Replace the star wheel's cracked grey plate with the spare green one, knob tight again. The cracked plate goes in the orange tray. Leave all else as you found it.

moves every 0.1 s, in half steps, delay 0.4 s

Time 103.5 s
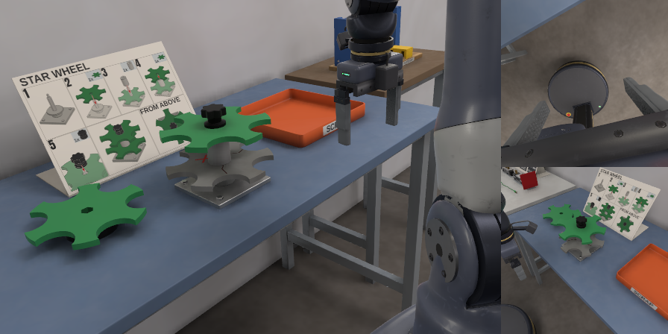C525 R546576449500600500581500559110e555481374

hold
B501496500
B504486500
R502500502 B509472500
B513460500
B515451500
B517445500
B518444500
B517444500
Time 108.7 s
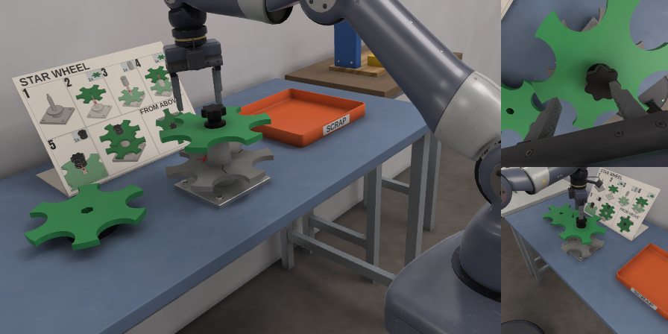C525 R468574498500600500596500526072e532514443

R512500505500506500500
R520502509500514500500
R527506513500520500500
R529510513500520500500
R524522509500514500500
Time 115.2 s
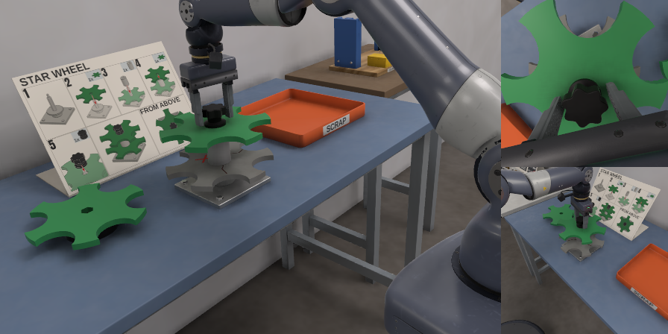C525 R474583501500600499413499450063e536512444

R502498498500610498500
R502500498500610500500
R502498498502610500500
R502498498500610500500
R502498498500612500500
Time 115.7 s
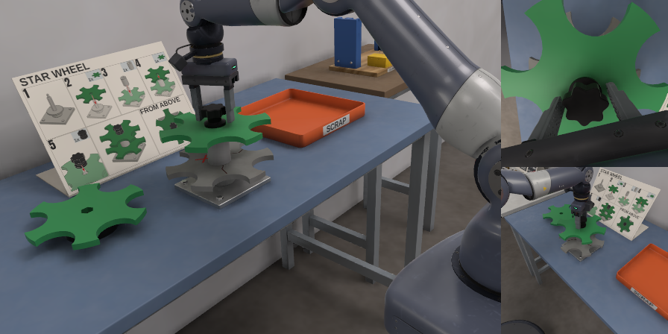C525 R475583501500600500412500547063e536512444

R502498500500612500500
R502498500500612500500
R502498498500610500500
R502498500500612500500
R502498500500610500500
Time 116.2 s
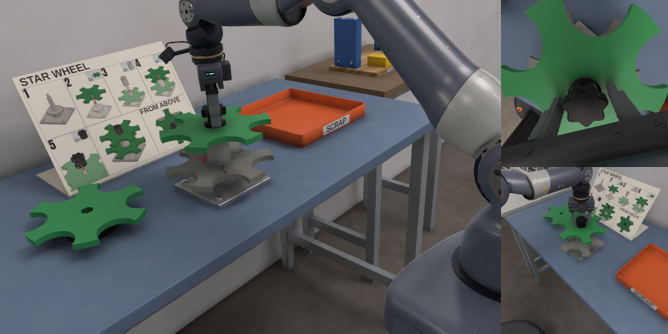C525 R475583501500600500496500600063e536512444

R502498500500610500500
R502498498500612500500
R504498498500610500500
R504498500500610500500
R504498500500610500500
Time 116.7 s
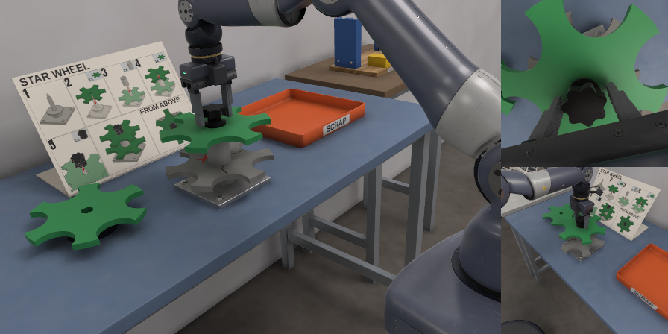C525 R474583501500600500584500554063e536512444

R502500500500612500500
R502498500500610500500
R504498498500610500500
R504498498500612500500
R504498498502610500500
